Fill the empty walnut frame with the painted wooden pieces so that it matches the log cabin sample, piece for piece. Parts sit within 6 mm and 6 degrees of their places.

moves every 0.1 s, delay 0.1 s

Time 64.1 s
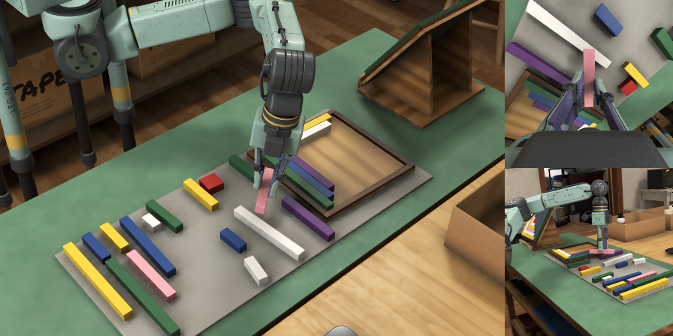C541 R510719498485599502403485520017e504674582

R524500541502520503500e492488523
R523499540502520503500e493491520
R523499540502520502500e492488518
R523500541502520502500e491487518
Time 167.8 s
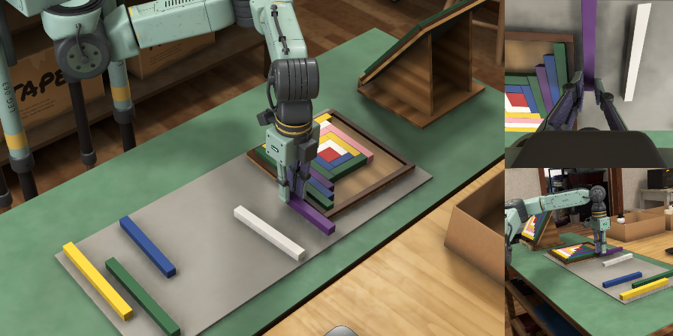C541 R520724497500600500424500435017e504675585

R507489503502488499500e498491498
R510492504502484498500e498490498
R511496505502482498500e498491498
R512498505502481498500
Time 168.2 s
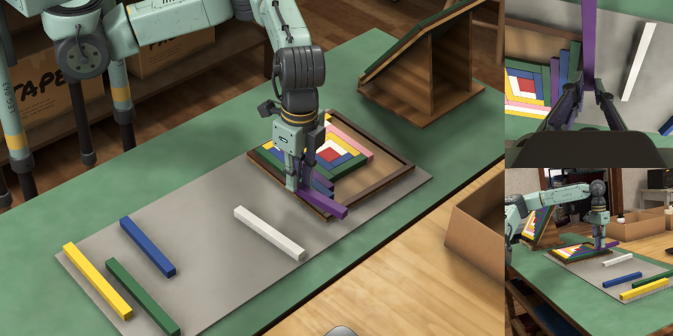C541 R524719499502600503437503423017e503671584

R511499505503481498500
R511500505503481498500
R511500505503482498500
R512500505503481499500
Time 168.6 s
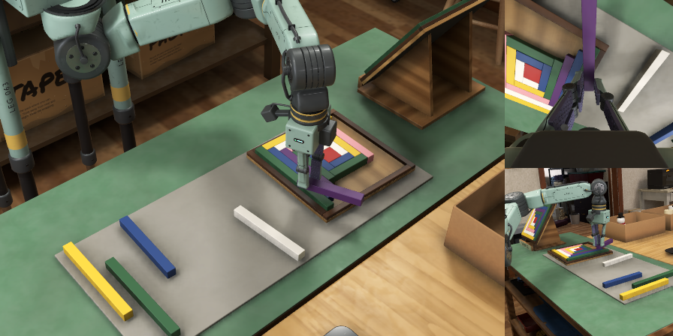C541 R529719501503600508463508407017e502668583

R511500505503481499500e499493493
R511500505503482499500
R511499505503482499500
R511500505503482499500
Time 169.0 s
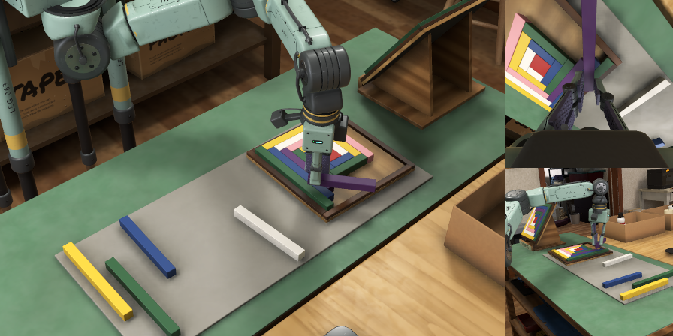C541 R533719503501599513489513401017e502666580

R511500505504481499500
R511500505504481500500
R510500505503481500500
R511500505503482500500e500498492
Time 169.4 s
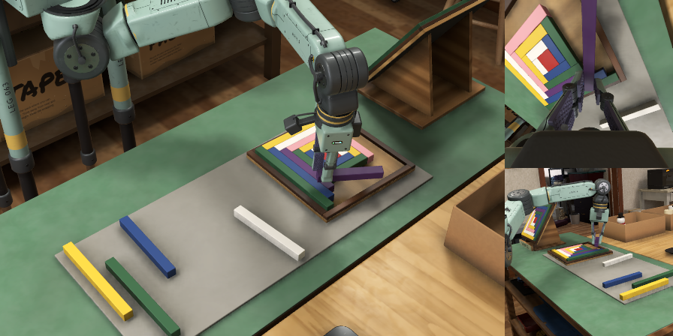C541 R537719505497598517513517402017e502666577

R511500505503482500500e500498491
R510500505503481501500e501500490
R510501505503481501500e502503490
R511502505503482501500e501503491
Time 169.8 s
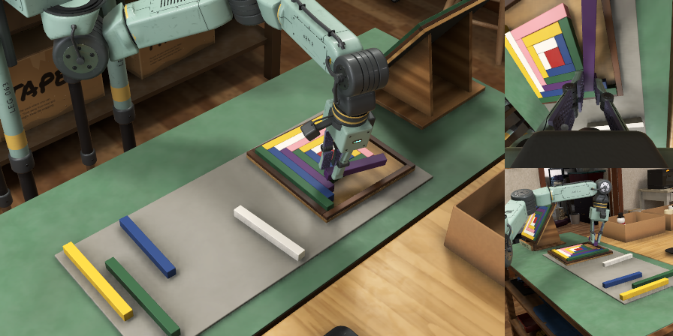C541 R542719507491598520538522410017e503666574

R510503504503484501500e501503491
R508504503502486501500e501503493
R505504502501490500500
R503503502501494500500
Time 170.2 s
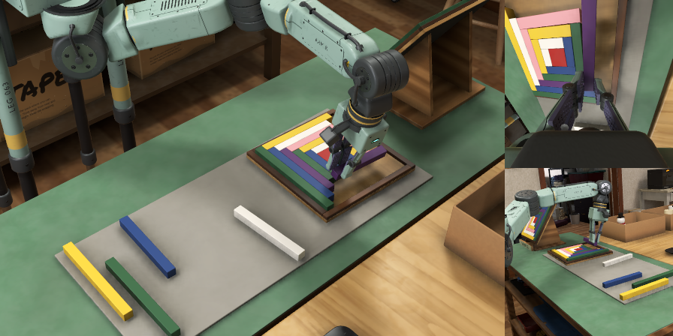C541 R546721508485597521557526422017e503667570

hold
hold
R500500500500500500500
hold
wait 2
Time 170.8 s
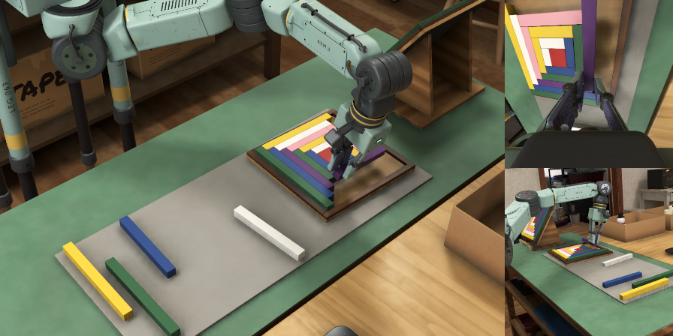C541 R546721509484597521559526424017e503668569

R500507500
R500513500
R500515500500499501500
R500511499
R499508498
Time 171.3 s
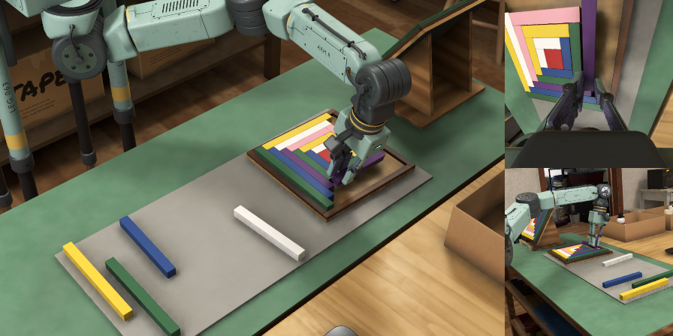C541 R546725509484596521559526424017e504670570

R498505498
R498503499
R499501500500500500510
R499500500500500500507
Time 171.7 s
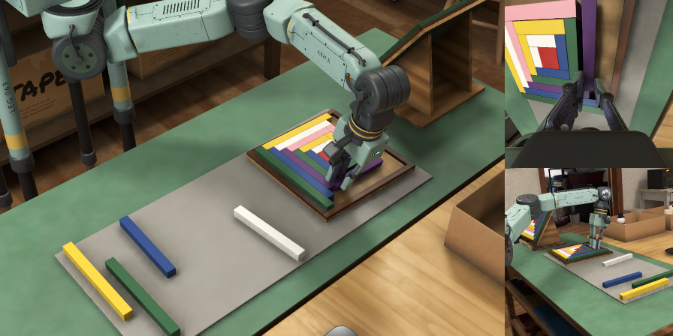C541 R546728508484596521560526424017e504671570

hold
hold
R503500502
R518500514
